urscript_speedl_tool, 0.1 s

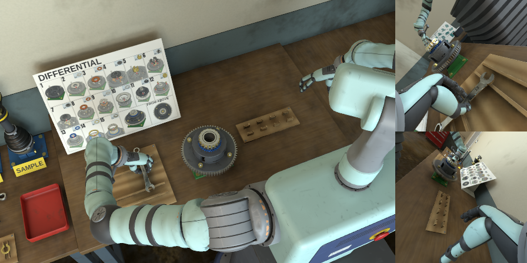R 382 1026 787, -1 100 0, -99 -1 15, 81, tips 13 -8 104, 18 86 105, 4 86 105. L -194 1151 555, 7 100 0, -94 7 -34, 10, tips 12 -27 104, 18 -50 105, 4 -50 105. Base. Camera 1180, -1 85 52, 100 1 0

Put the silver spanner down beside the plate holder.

speedl(in_tool([0.000, 0.000, 0.000, 0.00, 0.00, 0.00]), a=5) # right
rq_move(2) # right
set_thumb([0.000, 0.000, 0.000]) # right
set_index([0.000, 0.000, 0.000]) # right
set_middle([0.000, 0.000, 0.000]) # right
speedl(in_tool([-0.005, 0.012, 0.017, 0.00, 0.00, 0.00]), a=5) # left
rq_move(255) # left
set_thumb([0.000, 0.000, 0.000]) # left
set_index([0.000, 0.000, 0.000]) # left
set_middle([0.000, 0.000, 0.000]) # left
set_base([0.000, 0.000, 0.00])
